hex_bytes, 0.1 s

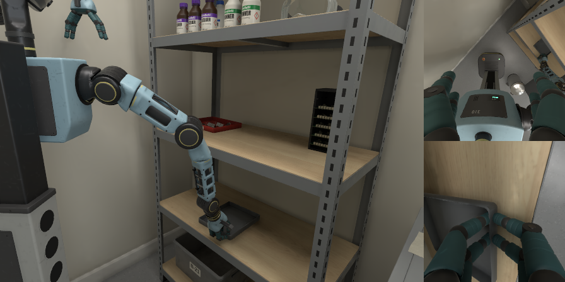R 63 687 935, 31 89 34, -60 46 -65, 0, tips 19 -8 132, 19 4 129, -19 3 127, -19 -8 132. L -488 -119 1041, 0 100 0, 100 0 -2, 112, tips 19 66 131, 19 -66 131, -19 -66 131, -19 66 131. Camera 1235, 1 27 96, 100 -2 0

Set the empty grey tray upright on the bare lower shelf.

800800800800800800FFF8008008008008008008007FF80C800800800800800800800800800000800800800800800800800800800800800800
